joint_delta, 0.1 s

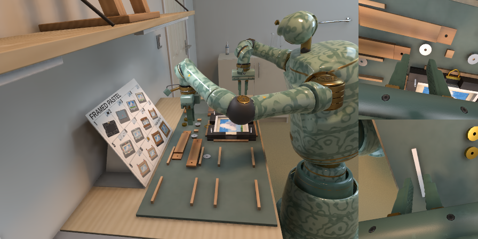R joints 122 50 -88 136 -110 112 -41, 378 -172 93, 2 1 -100, 100 3 2, 19. L joints 103 31 -69 81 140 -141 -77, 596 191 101, -1 0 -100, -2 -100 0, 30. Torso joints 191. Base. Camera 414 1149 531, 22 -89 -40, -98 -19 -10

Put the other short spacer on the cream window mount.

R488505492506487491509500 L500499500499500500500500 B500500500
